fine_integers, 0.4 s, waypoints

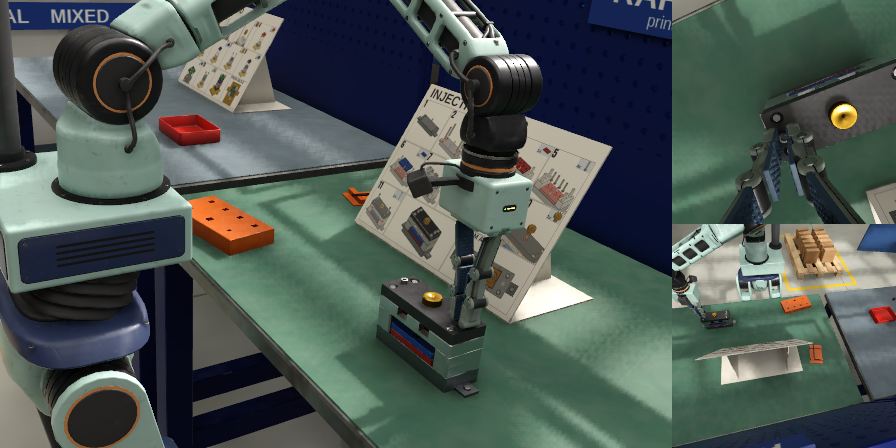R 364 -339 109, 0 -1 -100, 11 99 -1, 8. Base. Camera -236 -913 548, 52 76 -39, 84 -54 8
36373,-33892,10907,1742,31334,-109,823,0,0,0

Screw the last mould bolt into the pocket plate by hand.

36174,-33984,10858,-2921,31310,-40,2371,6,-14,-2
